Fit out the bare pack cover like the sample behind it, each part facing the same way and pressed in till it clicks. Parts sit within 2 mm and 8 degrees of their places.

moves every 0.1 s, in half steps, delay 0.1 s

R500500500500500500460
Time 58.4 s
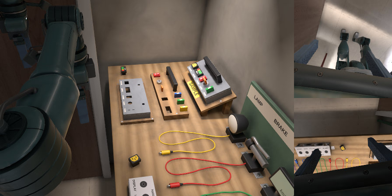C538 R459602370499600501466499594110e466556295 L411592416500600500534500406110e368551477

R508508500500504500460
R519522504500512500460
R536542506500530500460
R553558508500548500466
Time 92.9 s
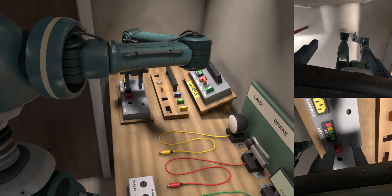C538 R492647457500600499599500516039e531574396 L361592448500600500599500486110e287551438

R576498573
R574500573502500500500
R571504570
R560512558
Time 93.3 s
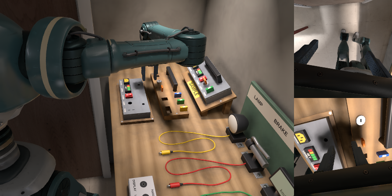C538 R508646473500600500599500516039e528575404 L361592448500600500599500486110e287551438

R542518542
R521518522
R508514506
hold
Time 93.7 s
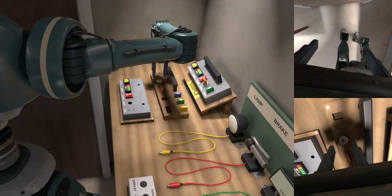C538 R516650481500600500599500516039e525577408 L361592448500600500599500486110e287551438

R500502500
hold
hold
R500514500
R500526500e497502505
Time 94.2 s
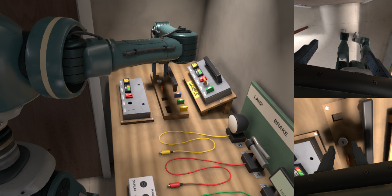C538 R516650481500600500599500516039e525578408 L361592448500600500599500486110e287551438

R500532502
R500530502
R500524500
R500516500
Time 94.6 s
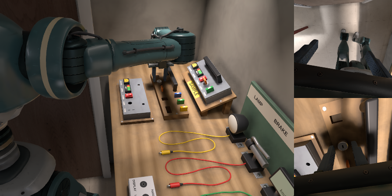C538 R516657481500600500599500517039e524579410 L361592448500600500599500486110e287551438

R500508500
hold
R500500500500502500500
hold
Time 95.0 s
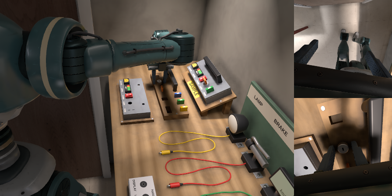C538 R516659481500600500599500516039e524580410 L361592448500600500599500486110e287551438

hold
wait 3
R500498500
hold
hold
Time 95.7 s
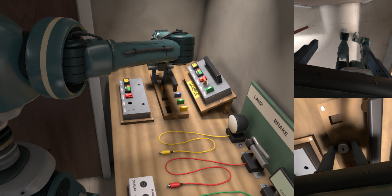C538 R516658481500600500599500516039e524580410 L361592448500600500599500486110e287551438

hold
R500500500500500500461
hold
hold
hold
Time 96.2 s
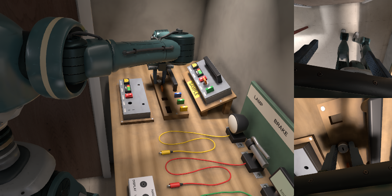C538 R516658481500600500599500516023e524579410 L361592448500600500599500486110e287551438

hold
hold
R500494500
R500484500
R500470500
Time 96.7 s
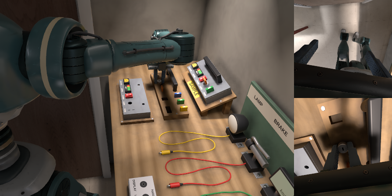C538 R516657481500600500599500516022e524579410 L361592448500600500599500486110e287551438

R500462500
R494456493
R485452481
R471456461500498500500
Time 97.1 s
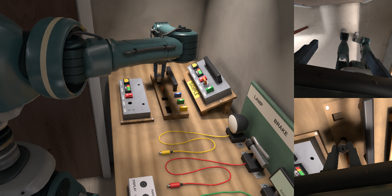C538 R514647479500600500599500516022e526575406 L361592448500600500599500486110e287551438

R456468440
R446480424498496500500
R441490419
R439496421500496502500
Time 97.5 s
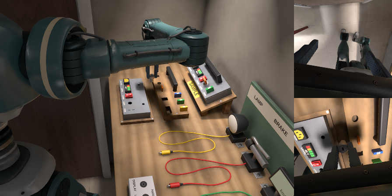C538 R503642464501600500598499518022e531573395 L361592448500600500599500486110e287551438

R439500420
R441502419498498500500
R441504421498498500500
R450508431498496500500
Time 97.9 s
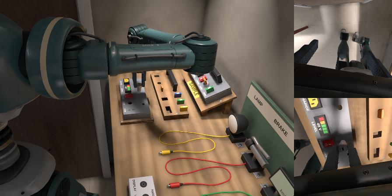C538 R490642446501600501598499520022e533573386 L361592448500600500599500486110e287551438

R461514447
R476520466
R489522486e500498502
R497516497
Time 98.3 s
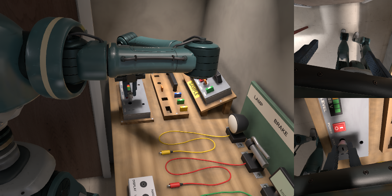C538 R485646438500600500598500521022e534574384 L361592448500600500599500486110e287551438

R500506502
hold
hold
R500502500500504500500
R502504500500506500500
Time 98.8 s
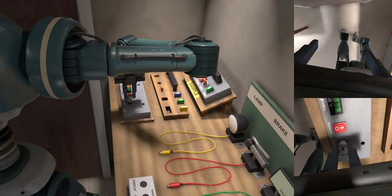C538 R485647438500600500598500521022e534573384 L361592448500600500599500486110e287551438

R502504500500504500500
R500504500
R500510500
R500514500
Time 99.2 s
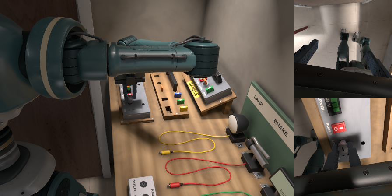C538 R485648438500600500598500518022e534574384 L361592448500600500599500486110e287551438

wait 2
R500500500
hold
R500502500
R500510500
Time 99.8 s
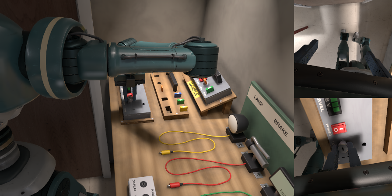C538 R485650438500600500598500518022e534574385 L361592448500600500599500486110e287551438

R500518500
R500524500
R500526500
R500530500
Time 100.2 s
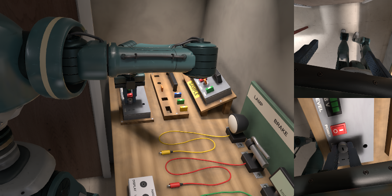C538 R485653438500600500598500518022e533575386 L361591447500600500599500486110e287551438

R500532500
R500532500500500500500
R500526500
R500514500
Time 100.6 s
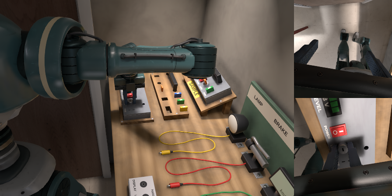C538 R485654438500600500598500518022e533576386 L361592447500600500599500486110e287551438

R500502500
R500494500
R500486500
hold
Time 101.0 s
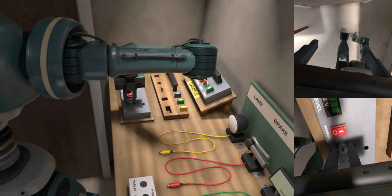C538 R485654438500600500598500518022e533576385 L361592448500600500599500486110e287551438

hold
hold
R500504500
R500510500
R500510500
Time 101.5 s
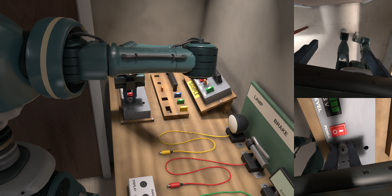C538 R485653438500600500598500518022e533575385 L361591448500600500599500486110e287551438

hold
hold
R500512500500500500510
R500510500500500500507
hold
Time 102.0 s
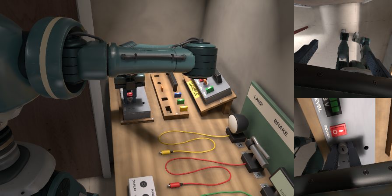C538 R485653438500600500598500519026e533576386 L361592447500600500599500486110e287551438

hold
R500492498
R500476498
R510466508
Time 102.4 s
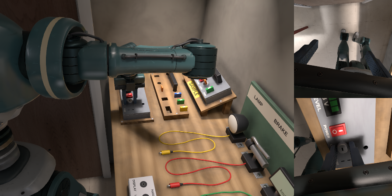C538 R485653438500600500598500519029e533575385 L361591448500600500599500486110e287551438

R523470519
R541480536500502500500
R559484552
R571488560
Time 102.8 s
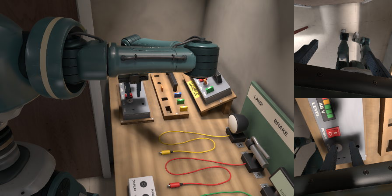C538 R491647444500600500598500518029e534574385 L361591448500600500599500486110e287551438

R574492563
R574496563500502500500e496496526
R571498562e494492530
R564504555
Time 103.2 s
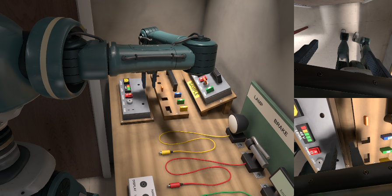C538 R507645458500600499599500517029e533573390 L361592448500600500599500486110e287551438

R549512542502500500500
R530516526
R515516511
R503510503
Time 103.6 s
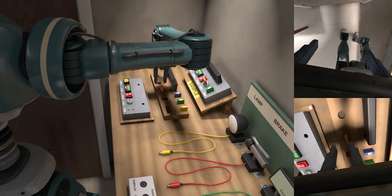C538 R517648466500600500599500517029e531574395 L361591448500600500599500486110e287552438

hold
hold
R500502498
hold
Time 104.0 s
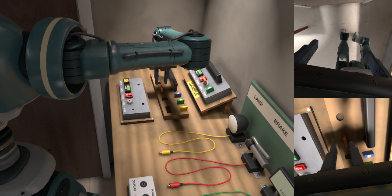C538 R517649466500600500599500517029e531574395 L361592448500600500599500486110e287552438

R504508499
R509518502500498500500
R509528502500496500500
R504532501
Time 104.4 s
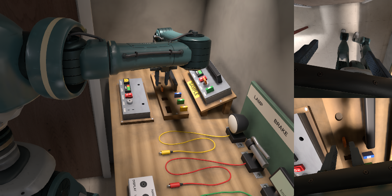C538 R518652466500600500598500518029e531575395 L361592448500600500599500486110e287552438

R502528500
R500520500
R500510500
R500504500
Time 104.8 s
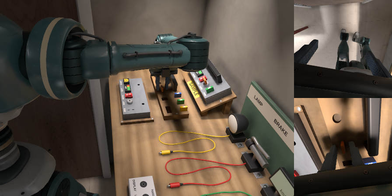C538 R518657466500600500598500518029e531577396 L361592448500600500599500486110e287552438

hold
hold
R500500500500500500471
hold
hold
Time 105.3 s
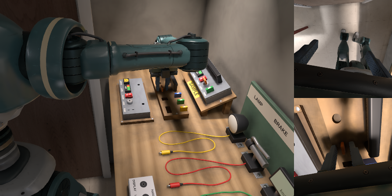C538 R518657466500600500598500518023e531577396 L361592448500600500599500486110e287552438

hold
hold
hold
R500496500
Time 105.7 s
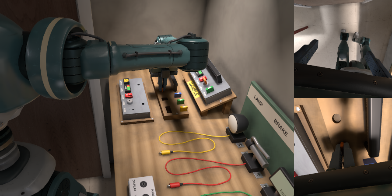C538 R518657466500600500598500518006e531577396 L361592448500600500599500486110e287552438

R500480500
R498462498
R485460487
R467466473
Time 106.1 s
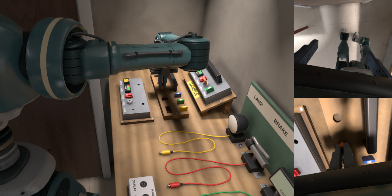C538 R518652466500600501598500518006e531575394 L361592448500600500599500486110e287552438

R447472455
R432474444
R424478437498502500500
R422480438
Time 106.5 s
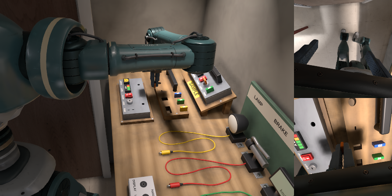C538 R505646455500600501598499518006e533573386 L361592448500600500599500486110e287552438

R422484438
R425488439500502500500
R439498448
R457506465
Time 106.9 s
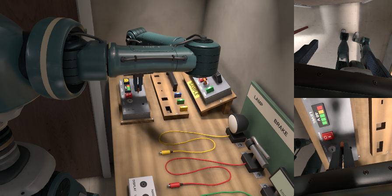C538 R489642442501600501599499517006e534573383 L361592448500600500599500486110e287552438

R477514481
R492518494
R498514500
hold
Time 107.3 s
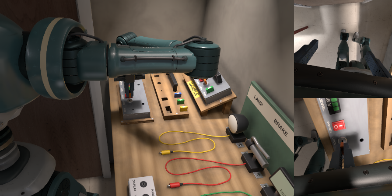C538 R485645438500600500599500517006e534574383 L361592448500600500599500486110e287552438

hold
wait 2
R500502502
R500504502
R500506500
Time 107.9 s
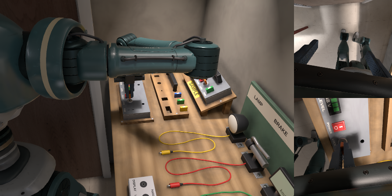C538 R485646438500600500599500517006e534574384 L361592448500600500599500486110e287552438

R500510500
R500514500
hold
hold
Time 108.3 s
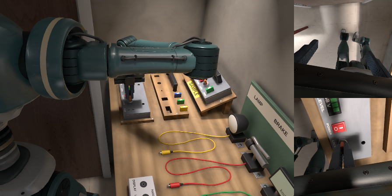C538 R485648438500600500599500517006e534575384 L361592448500600500599500486110e287552438

hold
R500512500
R500522500e499500506
R500528500e500498508
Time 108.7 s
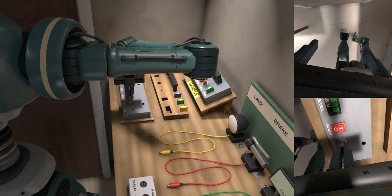C538 R485649438500600500599499517006e534575385 L361591447500600500599500486110e287551438

R500530500
R500532500
R502530500
R500520500
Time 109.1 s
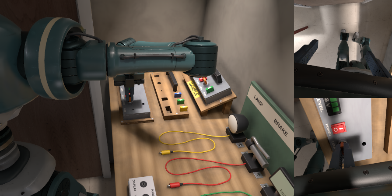C538 R485649438501600501599499517006e534574385 L361592447500600500599500486110e287552438

R500508500
R500500500
R500492500
hold
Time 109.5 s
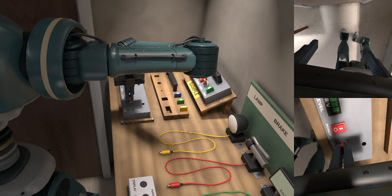C538 R485649438500600500599500517006e534574385 L361592448500600500599500486110e287552438

R500494500
hold
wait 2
R500502500
R500506500
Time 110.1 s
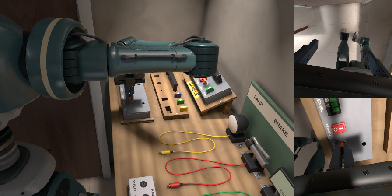C538 R485649438500600500599500517006e534574385 L361591448500600500599500486110e287552438

R500506500
hold
hold
R500500500500500500537
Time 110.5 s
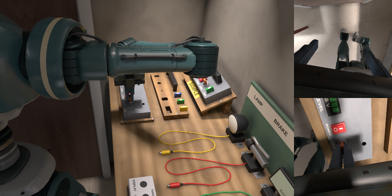C538 R485649438500600500599500517006e534574385 L361591448500600500599500486110e287552438

hold
hold
hold
hold
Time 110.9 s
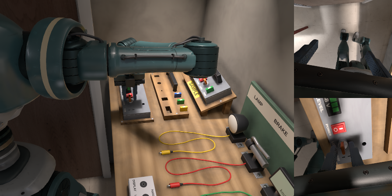C538 R485649438500600500599500517037e534574385 L361592448500600500599500486110e287552438

hold
hold
hold
R500490500
R500470500
